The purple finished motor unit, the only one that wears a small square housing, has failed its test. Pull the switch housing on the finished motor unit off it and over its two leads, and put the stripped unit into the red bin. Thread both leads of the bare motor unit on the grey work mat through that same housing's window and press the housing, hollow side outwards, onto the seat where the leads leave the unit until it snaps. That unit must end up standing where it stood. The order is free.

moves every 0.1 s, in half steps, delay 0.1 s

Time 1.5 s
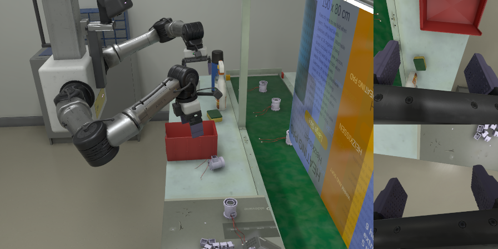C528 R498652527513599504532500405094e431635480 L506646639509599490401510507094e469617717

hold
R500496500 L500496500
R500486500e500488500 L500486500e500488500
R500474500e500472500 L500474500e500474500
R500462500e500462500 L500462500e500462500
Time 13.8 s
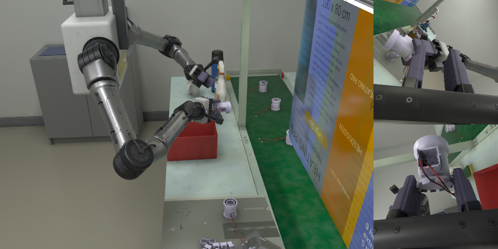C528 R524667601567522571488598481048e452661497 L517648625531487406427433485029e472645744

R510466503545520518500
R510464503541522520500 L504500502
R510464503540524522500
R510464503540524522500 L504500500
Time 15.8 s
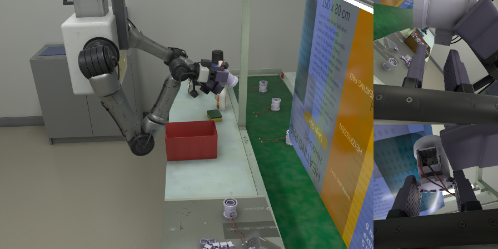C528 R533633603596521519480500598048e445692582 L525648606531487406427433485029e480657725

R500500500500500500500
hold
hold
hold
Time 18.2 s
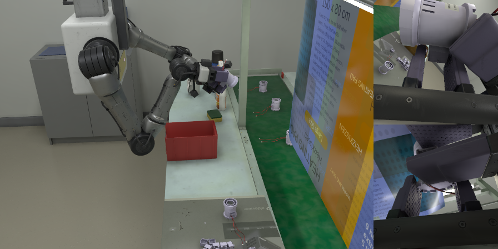C528 R532633603596521519480500598048e445692582 L527645600528486405427433488029e485653720

hold
L500500500498500499471
hold
hold
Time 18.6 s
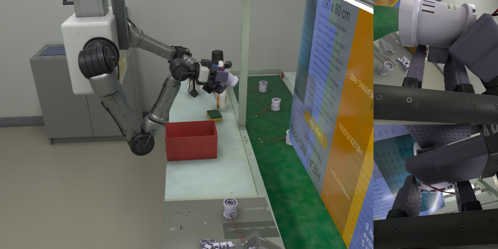C528 R532633603596521519480500598048e445692582 L527645600528486405426433488029e485653720

hold
hold
hold
hold
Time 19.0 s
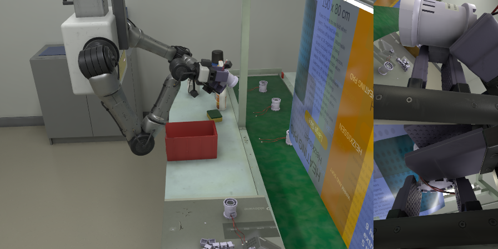C528 R532633603596521519480500598048e445692582 L527645600528486405426433488022e486653720

hold
R504496500
R508492502
R511488501
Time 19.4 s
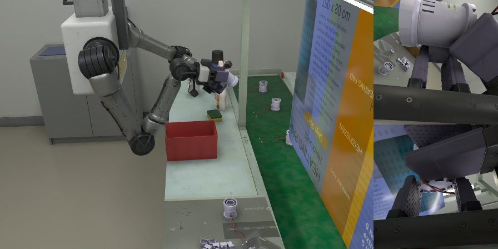C528 R533633603596521519480500598048e446692583 L527645600528486405426433488021e486653720

R511488501
hold
hold
hold
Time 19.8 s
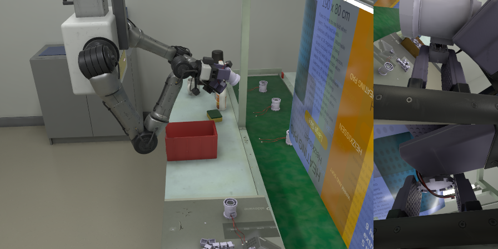C528 R534631603596521519480500598048e448691583 L527645600528486405426433488021e486653720

hold
hold
R502498501
R504494500
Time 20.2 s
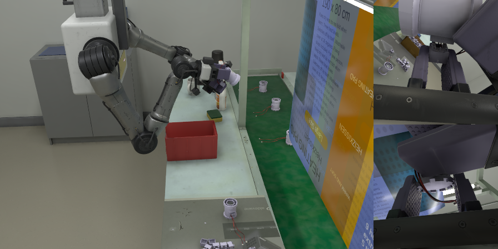C528 R534631603596521519480500598048e448691583 L527645600528486405426433488021e486653720

R508492497
R508490497
R508490497
R510492498
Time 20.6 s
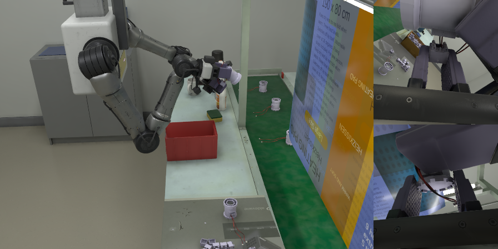C528 R536630603596521519480500598048e450690583 L527645600528486405426433488021e486653720

R510492498
R508490497
R508490497
R510490498
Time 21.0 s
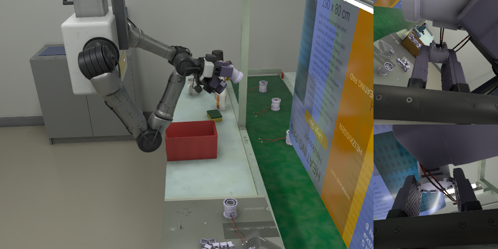C528 R537629602596522519480500598048e453689583 L528645600528486405426433488021e486653720

R510488498
R499500502 L500500500
hold
L500500500
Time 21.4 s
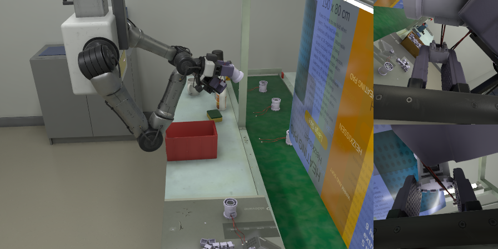C528 R537628602596521519480500598048e454689584 L528645600528486405426433488021e486653720

hold
hold
hold
hold
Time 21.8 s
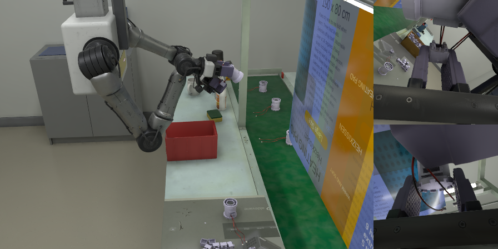C528 R537628602596521519480500598048e453689583 L528645600528486405426433488021e486653720

hold
hold
hold
hold
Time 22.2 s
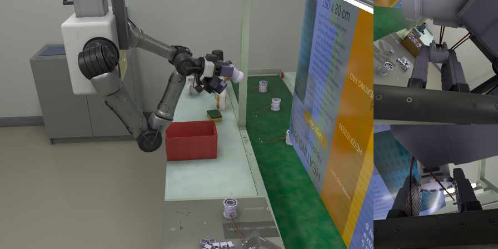C528 R537628602596521519480500598048e453689583 L528645600528486405426433488021e486653720

hold
hold
hold
hold
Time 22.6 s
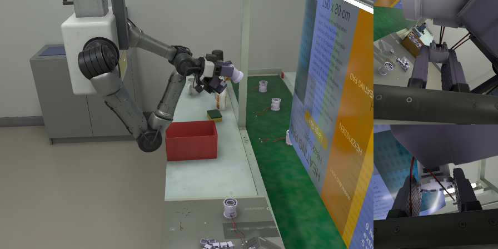C528 R537628602596521519480500598048e453689583 L528645600528486405426433488021e486653720

R498502490508502502500 L499500502508502502500
R496506480516504503500e494506486 L499502502516502503500
R495506478521504503500e495508469 L500500504521504503500
R494506475521504503500e493508479 L499502502520504505500
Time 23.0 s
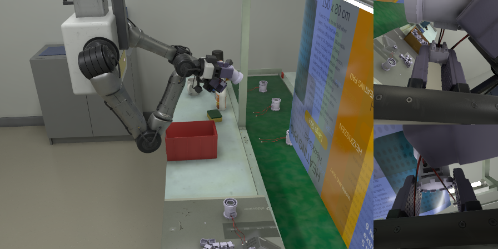C528 R537629600596521519482493598048e452690583 L527645600527493404427433484021e486653720

R497506479522504504500 L501500503522504504500
R497508483522506504500 L498502504524506505500
R499508484524506505500 L499498506524506505500
R502508487524506505500e490502506 L499500506524506505500e521456508
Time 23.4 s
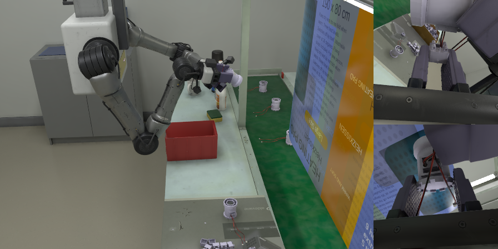C528 R536631595596521519486476596048e450691581 L527645601524510403429434476021e488649721

R502504492516504503500e495502496 L498500504516504503500
R500502496e499502493 L500500500
hold
hold
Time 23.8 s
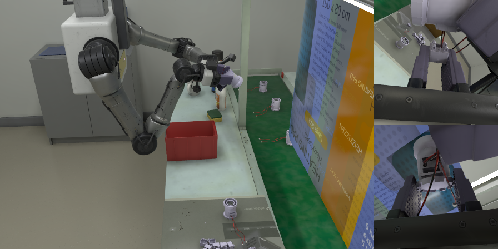C528 R536631594596521519488467594048e449691582 L527645601521520404430435471021e490643722

hold
hold
R497502501
R495506502
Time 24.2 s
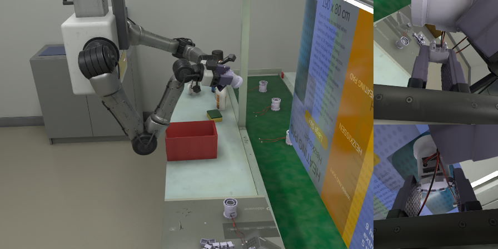C528 R536631594596521519488467594048e449691582 L527645601521519404430435471021e490643722

hold
hold
R500500500
hold
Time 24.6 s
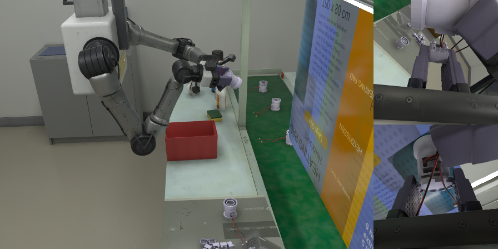C528 R535632594596521519488467594048e448692582 L527645601521519404430435471021e490643722

hold
R500496504
R498494508
R499492511e507498499
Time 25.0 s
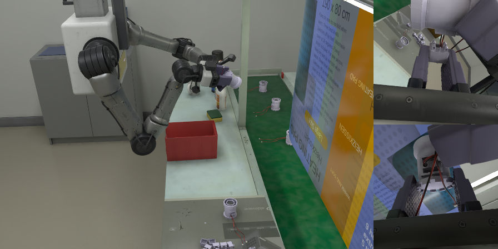C528 R535632595596521519488467594048e448692582 L527645601521519404430435471021e490643722

R498492508e510498489
R499492506e512498484
R500492509e514498485
R500492509e512498493
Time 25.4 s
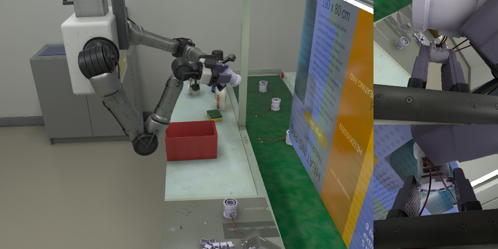C528 R535630597596521519488467594048e449691581 L527645601521519404430435471021e490643722

R501492507
R503490508
R503490508
R504490506
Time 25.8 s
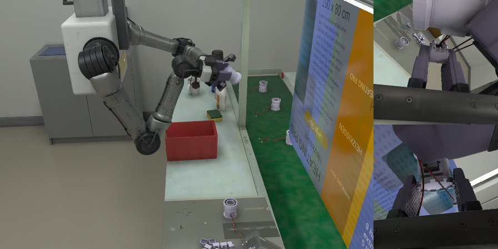C528 R535629598596521519488467594048e452690580 L527645601521519404430435471021e490643722

R504492506
R503494504
hold
hold
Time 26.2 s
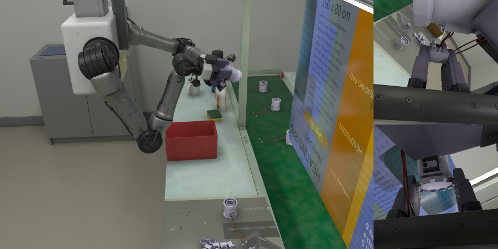C528 R536627599596521519488467594048e454689582 L527645601521519404430435471021e490643722

hold
hold
hold
hold
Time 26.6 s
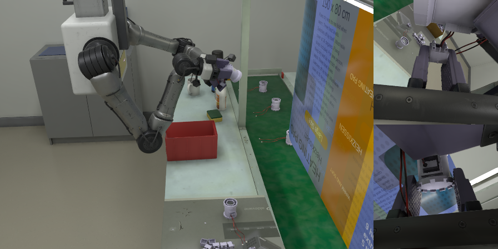C528 R536627599596521519488467594048e454689582 L527645601521519404430435471021e490643722

hold
hold
hold
R501498498
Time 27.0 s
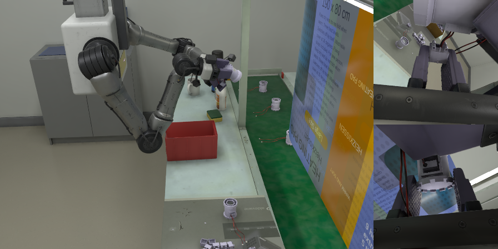C528 R536627599596521519488467594048e454689582 L527645601521519404430435471021e490643722

R504498495
R507496495
R510496494
R510496494
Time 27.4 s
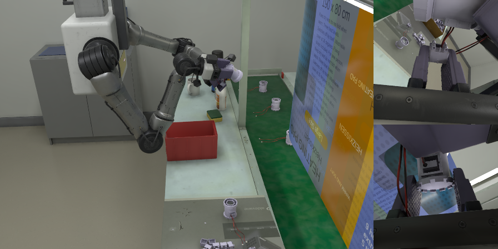C528 R537627599596521519488467594048e454689581 L527645601521519404430435471021e490643722

R510496494
R508496493
R508496493
R510496494
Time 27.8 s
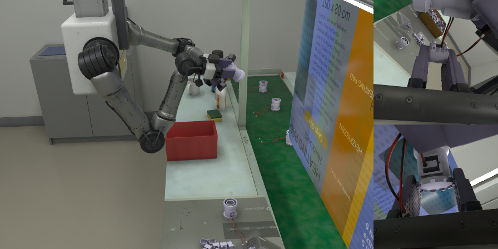C528 R539626597596521519488467594048e456689580 L527645601521519404430435471021e490643722

R510494494
R510494494
R510496494
R511496492
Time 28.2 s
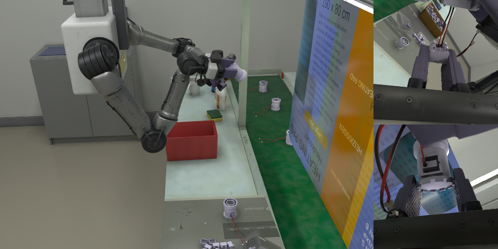C528 R541625596596521519488467594048e458688580 L527645601521519404430435471021e490643722

R509494491
R509494491
R510496494
R510496494
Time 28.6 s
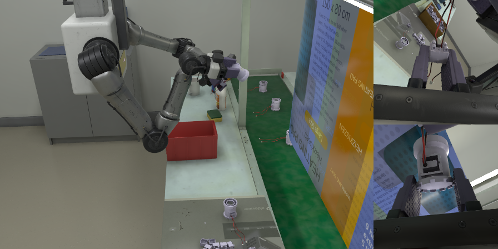C528 R542625594596521519488467594048e460687578 L527645601521519404430435471021e490643722

R510496494
R510496494
R511496492
R511496492
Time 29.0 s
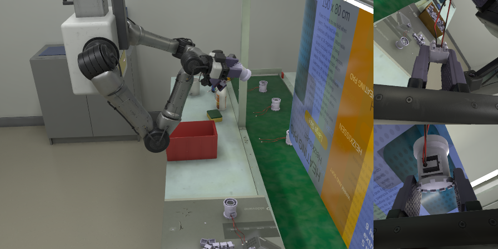C528 R544624593596521519488467594048e462686578 L527645601521519404430435471021e490643722

R511496492
R507496495
hold
hold
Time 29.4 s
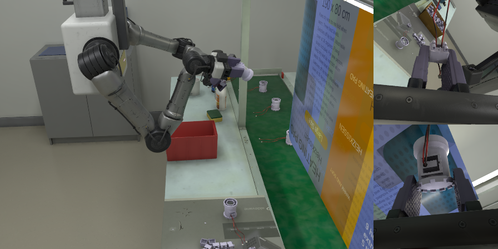C528 R546623592596521519488467594048e463686577 L527645601521519404430435471021e490643722

hold
hold
hold
hold
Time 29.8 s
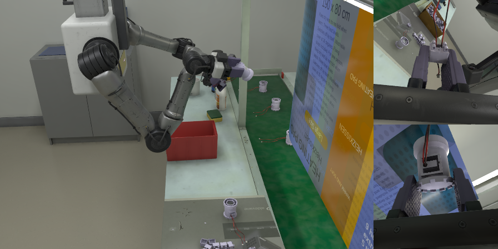C528 R546623592596521519488467594048e463686577 L527645601521519404430435471021e490643722

R502500501
hold
hold
hold
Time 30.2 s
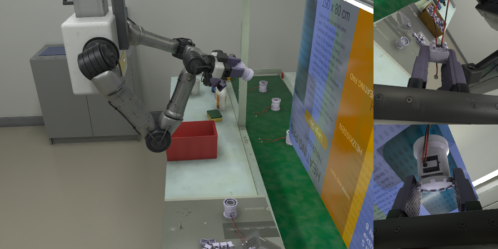C528 R546623592596521519488467594048e463686577 L527645601521519404430435471021e490643722

hold
hold
hold
hold
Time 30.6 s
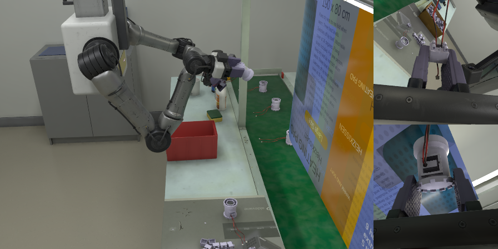C528 R546623592596521519488467594048e463686577 L527645601521519404430435471021e490643722

hold
hold
R490492497496502485500 L503502499496502485500
R480482495492504471500 L503502499492504471500
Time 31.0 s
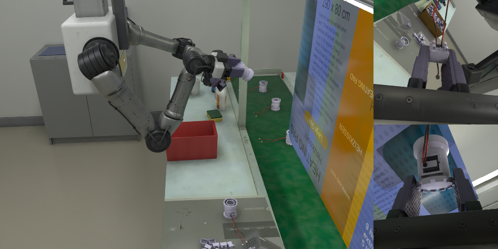C528 R546623592596520519488467594048e463686577 L527645601521519404429436472021e490643722

R476480495490506466500 L502502496490504466500e513468506
R476478495489506463500 L504502497488504465500
R477478497489504463500 L508502502489504463500e533414501
R475480497489502463500 L507502504491502464500e526436493
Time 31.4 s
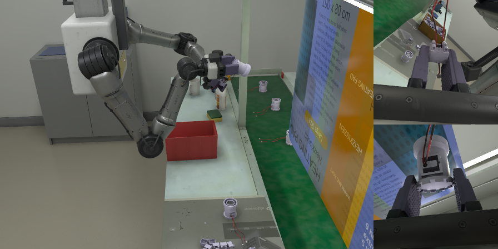C528 R541619591599497515485478596048e456690573 L528645601521505402414454479021e493637723

R473482496489502463500 L504504500491502464500e512474493
R471484495489502463500 L504504497490502466500
R470484497491500464500 L504502497490502466500
R470484497491500464500 L504502500491500464500
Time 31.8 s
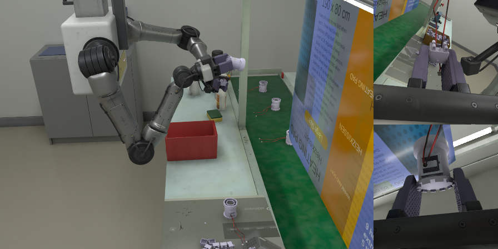C528 R535615590595473515482490598048e447694568 L529645600520493402405476482021e497628722

R470484498489500463500 L504502500491498464500
R470486498491500464500 L503502499492498467500
R481492497495500478500 L503502499494500479500
R495496497498500490500
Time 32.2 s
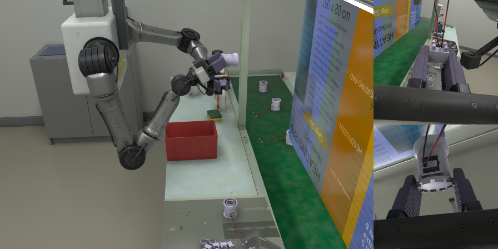C528 R528613590586452518480501598048e439696563 L530645600517482403402499482021e497631720

hold
hold
hold
R501496498
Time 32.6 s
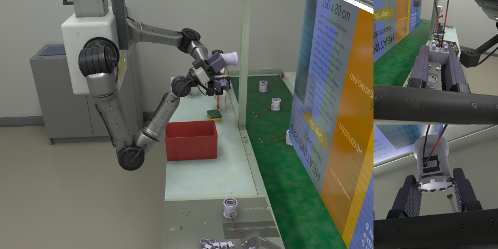C528 R528613590585450518480502598048e438696562 L530646600517481403401500483021e497631719

R502492496
R503490495
R501488494
R501488494
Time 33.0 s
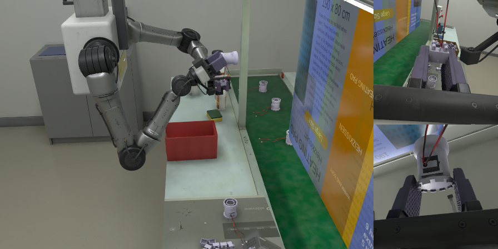C528 R529611589585451518480501598048e439696561 L531645600517481403401500483021e497632719

R501488494
R501488494
R501488494
R503488495
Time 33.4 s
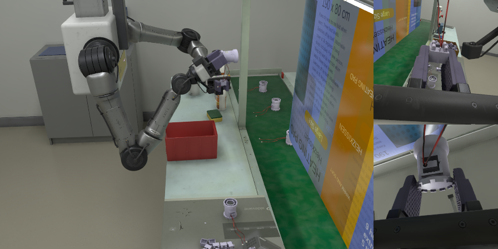C528 R528609588585451518480501598048e441695560 L531645600517481403401500483021e497632719

R503488495
R502488492
R502486492
R501486494
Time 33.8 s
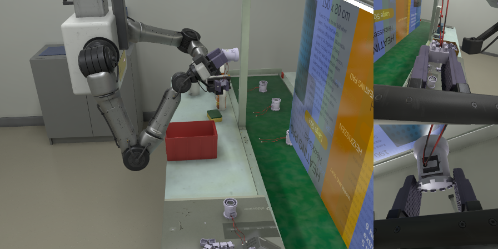C528 R529608587585451518480501598048e443695558 L530645600517481403401500483021e497632719

R501486494
R502486492
R501490494
R500490496
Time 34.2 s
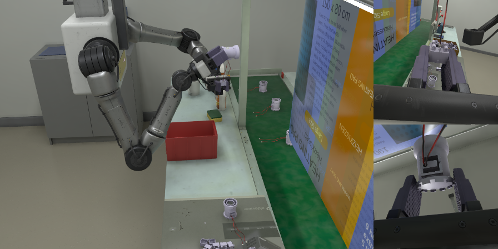C528 R529605585585450518480502598048e446694557 L530646600517481403402500483022e497632719

R500490496
R503492495
R503492495
R502492496
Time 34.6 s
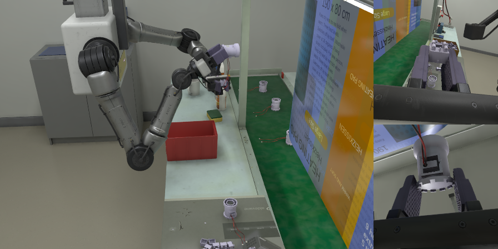C528 R529603584585450518480502598048e448693556 L530646600517481403402500483021e497632719

hold
hold
hold
hold
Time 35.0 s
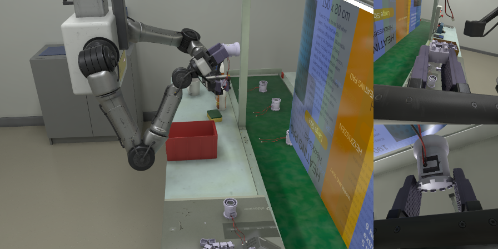C528 R529602584585450518480502598048e449693555 L530646600517481403401500483021e497632719

hold
hold
hold
hold
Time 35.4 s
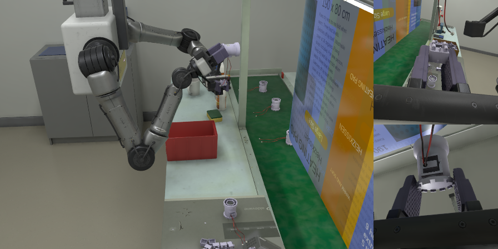C528 R529602584585450518480502598048e449693555 L530646600517481403401500483021e497632719

hold
hold
hold
hold
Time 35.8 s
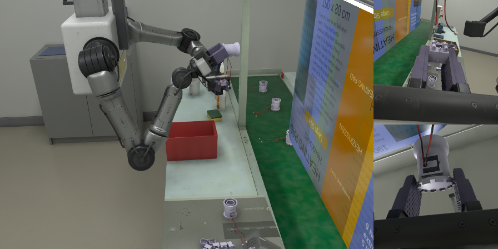C528 R529602584585450518480502598048e449693555 L530646600517481403401500483021e497632719

hold
hold
hold
hold
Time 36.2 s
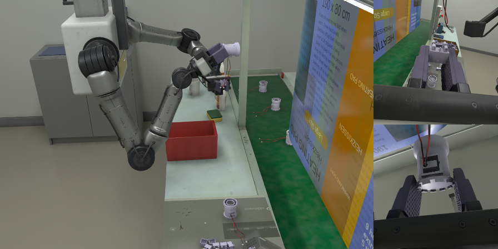C528 R529602584585450518480502598048e449693555 L530646600517481403401500483021e497632719

hold
hold
hold
hold
